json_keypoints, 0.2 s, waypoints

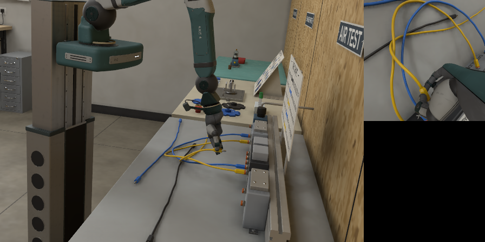R 544 23 81, 53 -50 -68, -15 74 -66, 0, tips 18 36 105, 19 58 107, 5 41 64. Base. Camera 978 -1271 582, -39 88 -28, 90 43 9
{"arm": {"points": [480.2, 83.7, 163.0, 545.7, 16.1, 87.9, 542.7, 30.8, 74.7], "thumb": [18.4, 36.0, 105.4], "index": [19.0, 58.2, 107.0], "middle": [5.5, 40.6, 63.9]}, "base": [0.0, 0.0, 0.000]}

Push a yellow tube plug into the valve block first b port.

{"arm": {"points": [488.5, 96.4, 142.3, 557.7, 32.7, 67.1, 553.4, 46.9, 53.7], "thumb": [20.4, 55.3, 93.0], "index": [22.2, 39.8, 94.0], "middle": [5.5, 40.5, 63.9]}}
